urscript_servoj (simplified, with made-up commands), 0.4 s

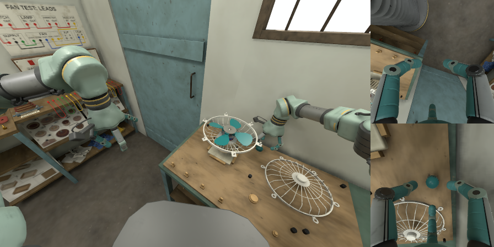R joints 96 37 -117 59 -98 86 -116, 612 -358 74, -1 0 -100, 34 -94 -1, 68, tips 0 -42 146, 36 21 146, -36 21 146. L joints 112 60 -89 127 -112 124 138, 364 277 270, 0 0 -100, -38 92 0, 102, tips 0 34 146, 29 -17 146, -95 -55 130. Torso joints 349. Base. Camera 111 11 593, 76 10 -64, 13 -99 0
right: servoj([1.6698, 0.6487, -2.0453, 1.0360, -1.7142, 1.5030, -2.0326])
right: rq_move(134)
right: set_thumb([0.000, -0.042, 0.146])
right: set_index([0.036, 0.021, 0.146])
right: set_middle([-0.036, 0.021, 0.146])
left: servoj([1.9556, 1.0517, -1.5487, 2.2141, -1.9590, 2.1611, 2.4064])
left: rq_move(72)
left: set_thumb([0.000, 0.034, 0.146])
left: set_index([0.029, -0.017, 0.146])
left: set_middle([-0.095, -0.055, 0.130])
set_torso([0.349])
set_base([0.000, 0.000, 0.0000])

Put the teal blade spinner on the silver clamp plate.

right: servoj([1.6512, 0.6497, -2.0405, 1.0364, -1.7161, 1.4809, -2.0215])
right: rq_move(133)
right: set_middle([-0.036, 0.020, 0.147])
left: set_index([0.028, -0.016, 0.147])
set_base([0.000, 0.000, 0.0003])
